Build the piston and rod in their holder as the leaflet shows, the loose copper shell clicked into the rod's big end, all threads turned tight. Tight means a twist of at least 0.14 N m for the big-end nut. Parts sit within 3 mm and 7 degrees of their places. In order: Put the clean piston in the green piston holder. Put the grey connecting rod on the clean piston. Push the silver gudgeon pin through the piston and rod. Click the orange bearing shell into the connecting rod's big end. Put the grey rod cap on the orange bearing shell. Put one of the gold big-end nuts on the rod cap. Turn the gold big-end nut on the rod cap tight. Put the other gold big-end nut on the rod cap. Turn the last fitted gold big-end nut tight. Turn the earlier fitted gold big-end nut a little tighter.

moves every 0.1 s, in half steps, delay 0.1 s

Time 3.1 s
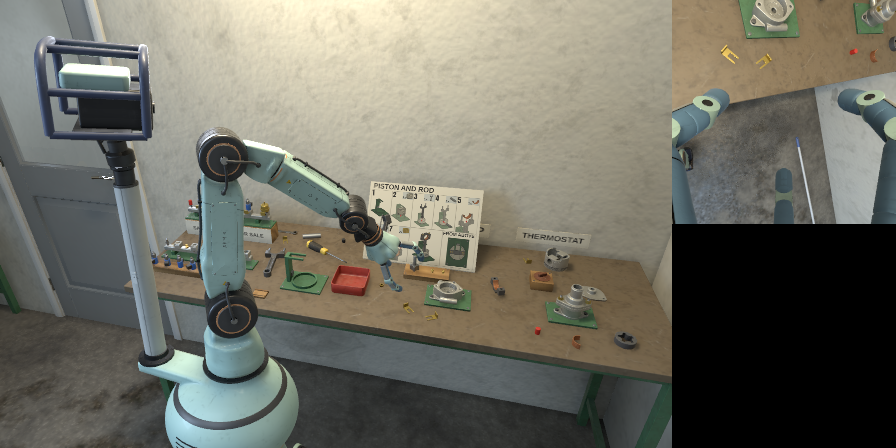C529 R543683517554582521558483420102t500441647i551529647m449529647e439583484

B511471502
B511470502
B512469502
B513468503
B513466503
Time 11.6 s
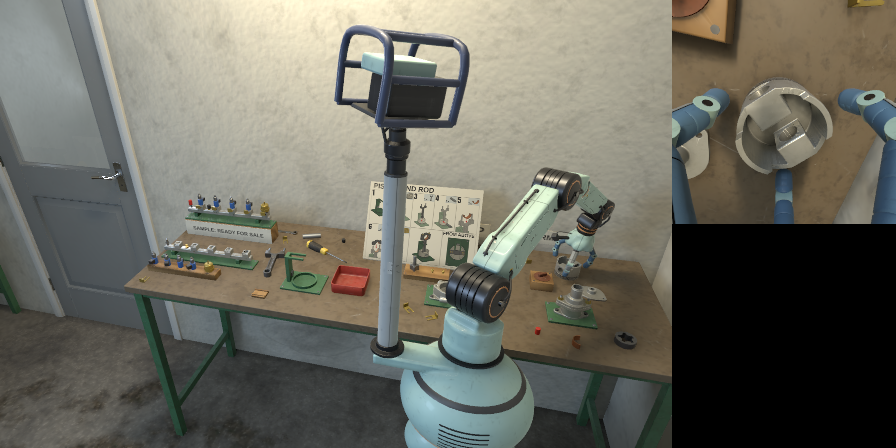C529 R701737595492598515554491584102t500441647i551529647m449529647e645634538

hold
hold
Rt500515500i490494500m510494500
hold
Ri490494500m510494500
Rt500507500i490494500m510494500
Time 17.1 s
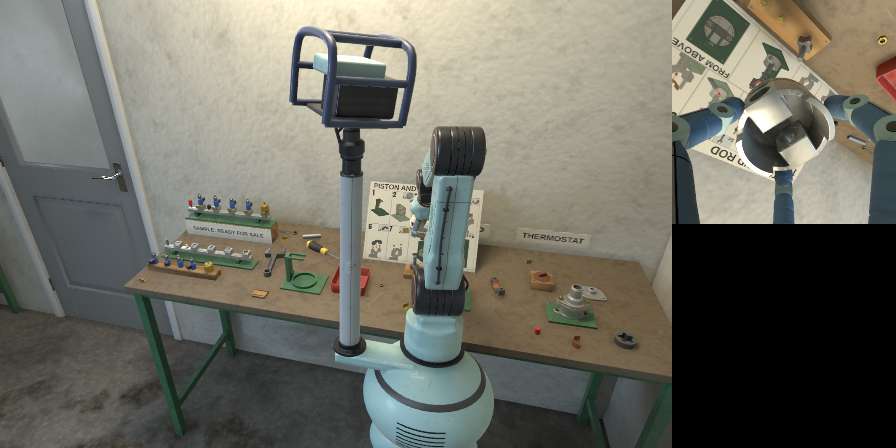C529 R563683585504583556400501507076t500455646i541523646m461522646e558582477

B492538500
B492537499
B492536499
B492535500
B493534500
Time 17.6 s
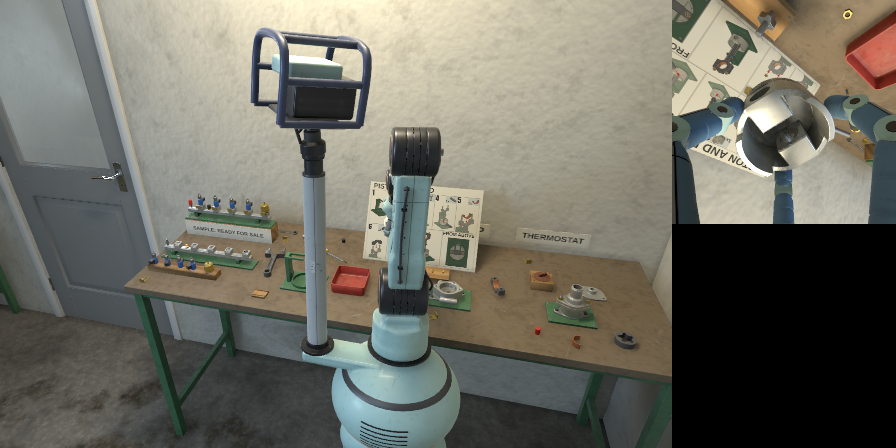C529 R542683586505583556400501507076t500455646i541523646m460522646e537582478

B493532500
B493530500
B494527500
B495523500
B496520499
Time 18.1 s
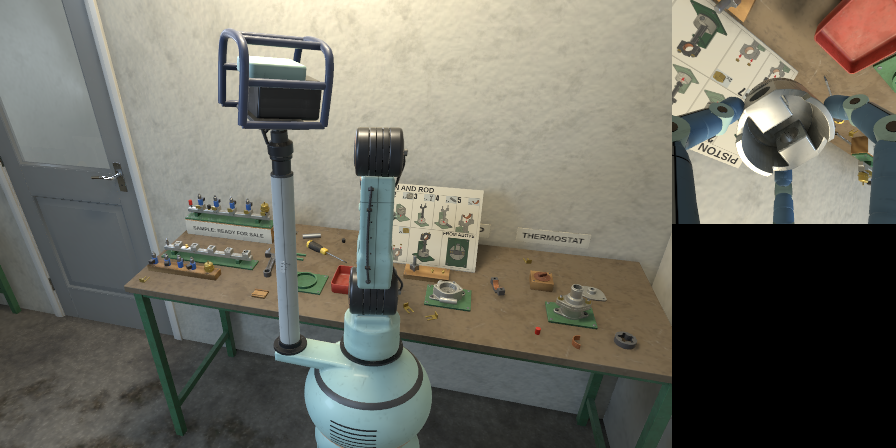C529 R524683587505583556400501507076t500455646i541523646m460522646e519582479

B497516499
B498512500
B498508500
hold
hold
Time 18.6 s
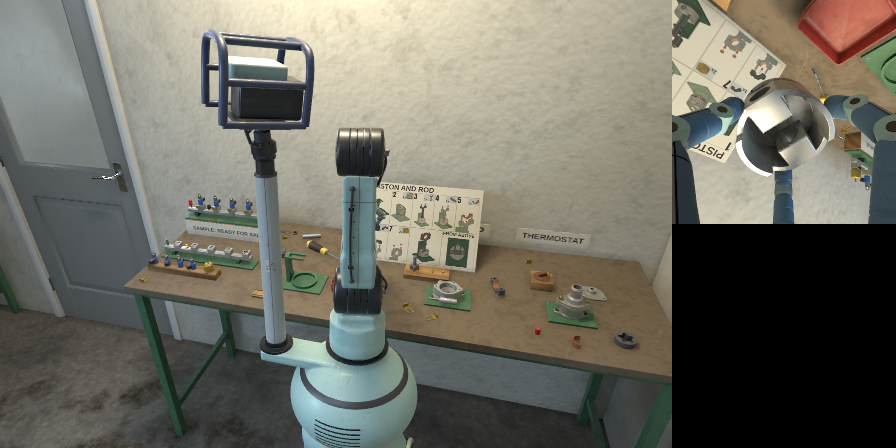C529 R516683588505583556400501507076t500455646i541523646m460522646e511582480

hold
hold
hold
R484520498494494500500
R466544499485488499500
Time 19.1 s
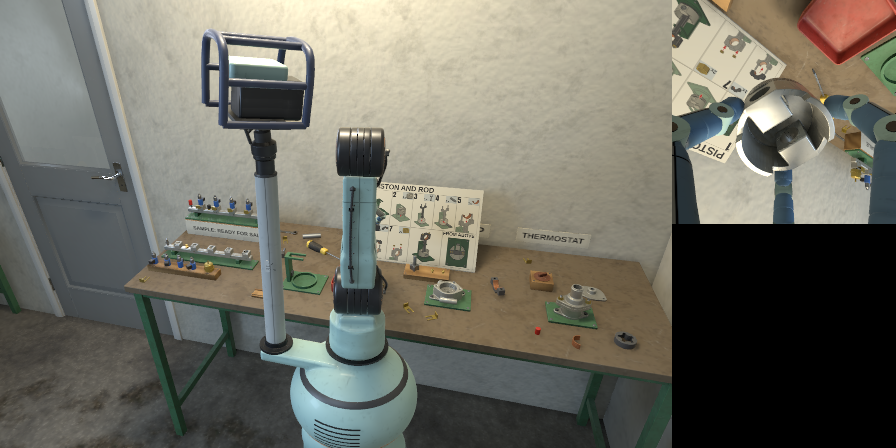C529 R517683588505583556400501507076t500455646i541523646m460522646e511582480

R447570500475480500500
R432588500465476498500
R426596500456476499500
R425598503447476500500
R422598505441478500500
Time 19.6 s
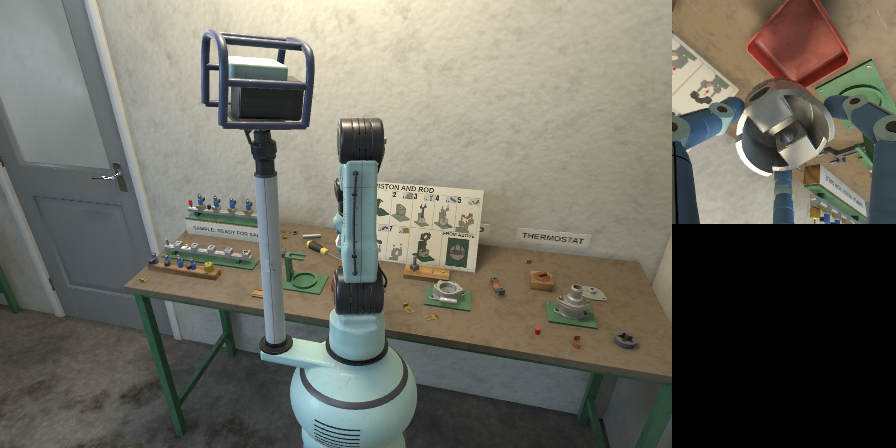C529 R502704587498595531401501489076t500455646i541523646m460522646e511584504

R421590506439480500500i488491498m511492498
R418574510453486502500
R419556514473492503500
R423536515489496502500
R431520516
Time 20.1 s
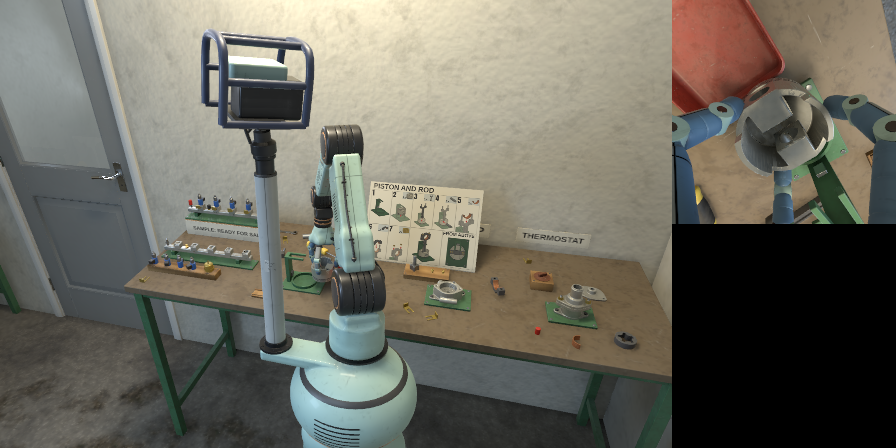C529 R479727588496599484403492475076t500454646i540522647m460522646e499600541

R446508515
R462502512
R481500506
hold
R500498500
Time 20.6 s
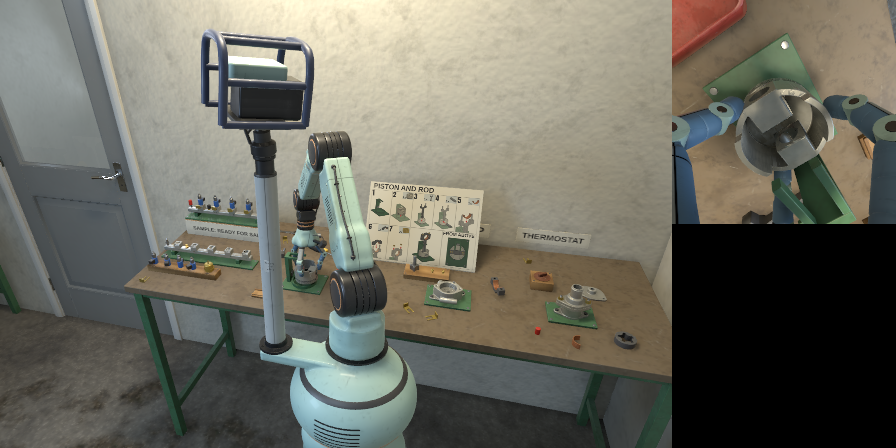C529 R466730591496598483404491475076t500454646i540522647m460522646e492605546

hold
hold
R496500501
R492502504
R490502505501502498500
R490502503
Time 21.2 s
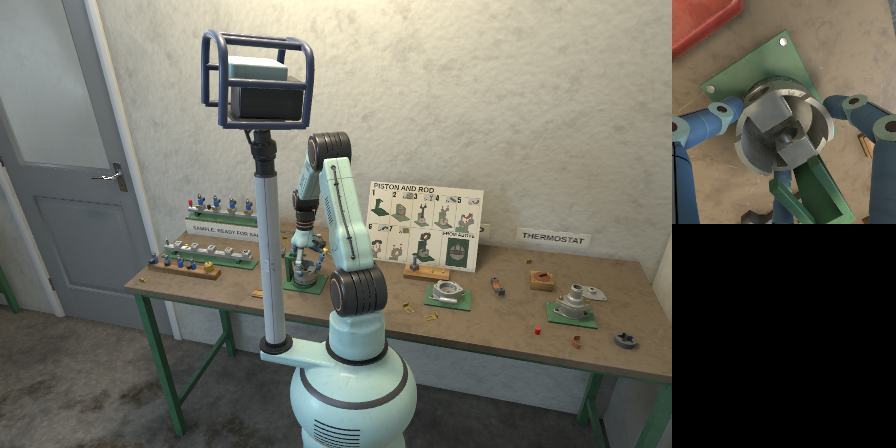C529 R465731592495598483404491475076t500454646i540522647m460522646e492606546

R495506502
R499508502502500501500
R499508502
R500510500
R500510500
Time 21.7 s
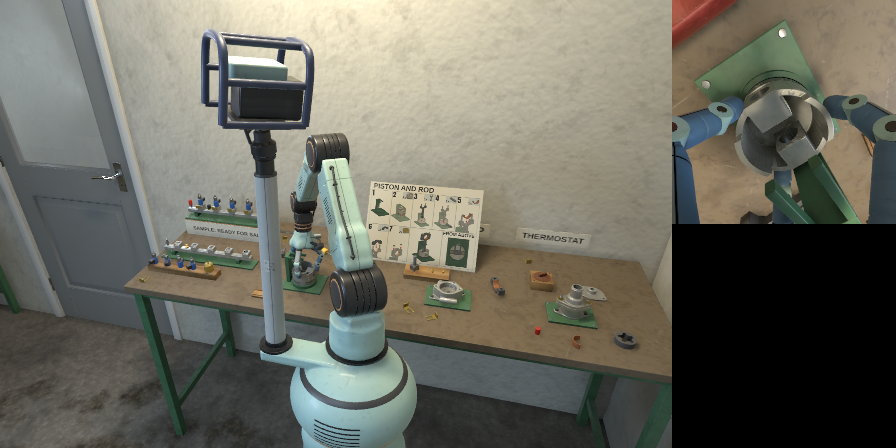C529 R464733592496599484403492476076t500454646i540522647m460522646e491607547

R500510500
R500508500
R500508500
hold
R500498500
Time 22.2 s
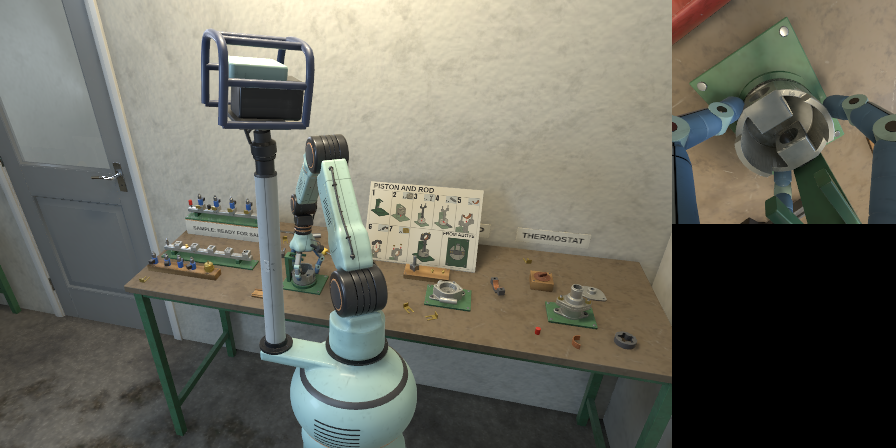C529 R464735592496599484403492476075t500454646i540522646m460522646e490608548

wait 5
R500500500t500506500i492495499m508495499
Rt500501500i498499500m502499500
Rt500499500i501501500m499501500
Rt500497500i503502500m497502500
Rt500494500i505503500m494503500
Rt500489500i509506500m491506500
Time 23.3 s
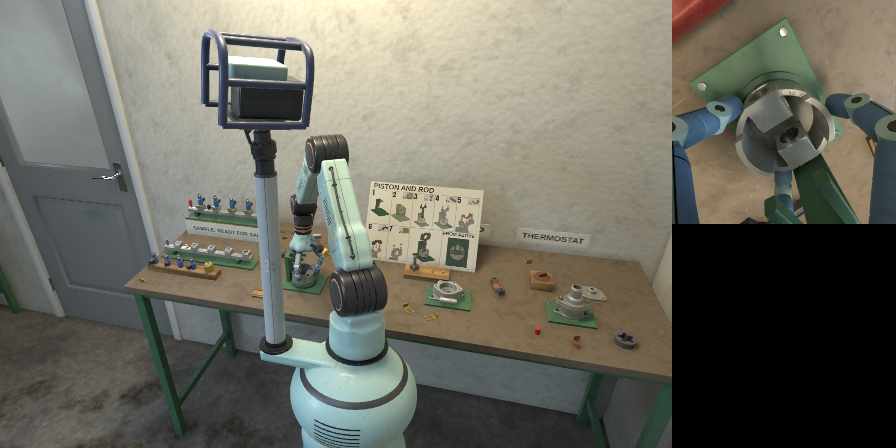C529 R464735592496599484403492476081t500452646i543523647m458523647e490608548

Rt500492500i506505500m493504500
Rt500496500
Rm499501500
hold
R500494500
R500472500
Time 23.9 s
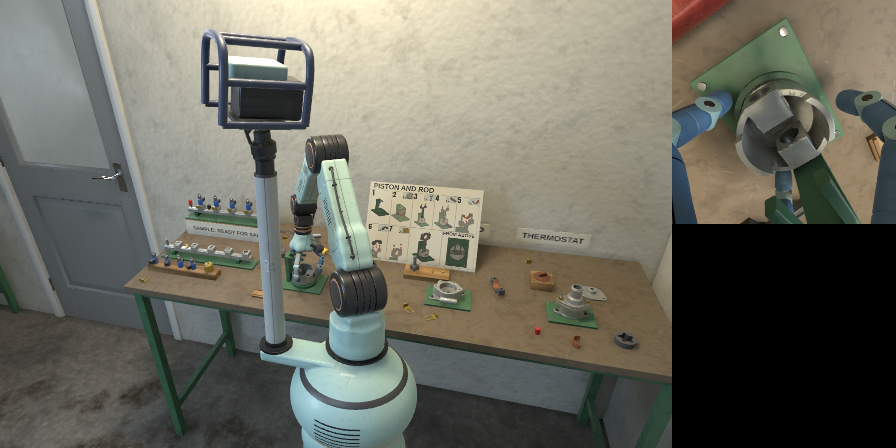C529 R464735592496599484403492476098t500443647i550528647m450528647e490608548

R503448499
R508430496
R510428497
R510444497
R510466497
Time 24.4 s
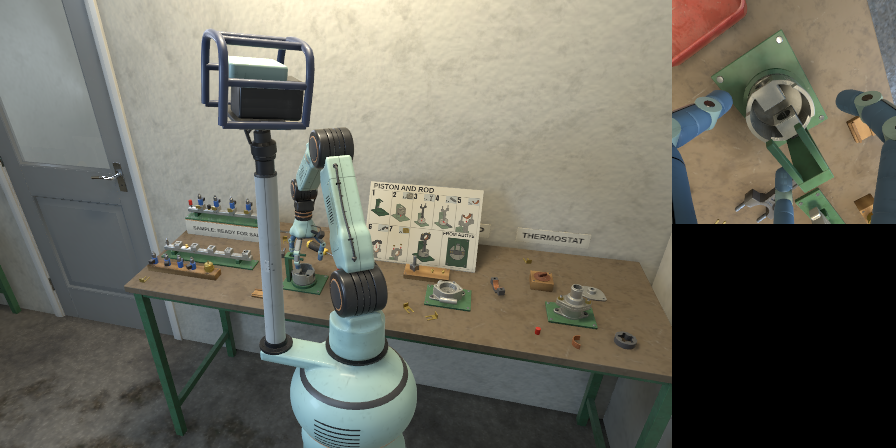C529 R465720592496599485403492476098t500443647i550528647m450528647e494601541

R504484499
hold
hold
R500502500
hold
Rt500503500i498499500m502499500
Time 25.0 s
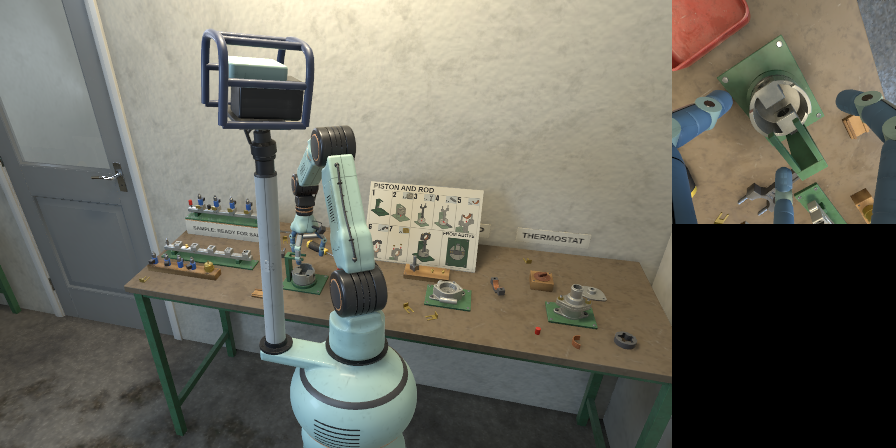C529 R466717592496599484403492476098t500443647i550528647m450528647e495599538

R496494505508492501500t500512500i490494500m510494500
R490488509519482500500m510494500
R482480515535470502500t500508500i490494500m510494500
R477472524550456503500t500511500i490494500m511494500
R469466534556442503500t500511500i489494500m511494500
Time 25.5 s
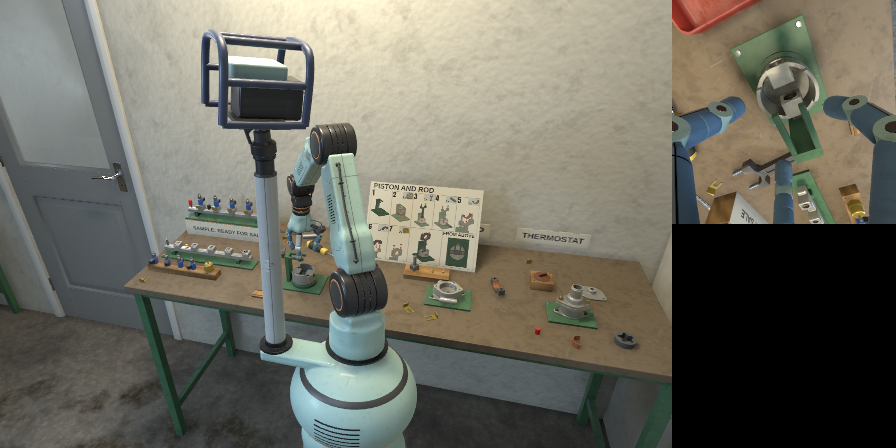C529 R463713595496600503409498458074t500455647i539522647m461522647e495596533

R462466542558434503500t500512500i489494500m510495500
R451474555553430500500t500506499i491495498m508495498
R439484572544428494500t500501500i498499500m502499500
R431504582524436485500t500507498i491495497m509495497
R428524585504448476500t500500501i500500501m500500501
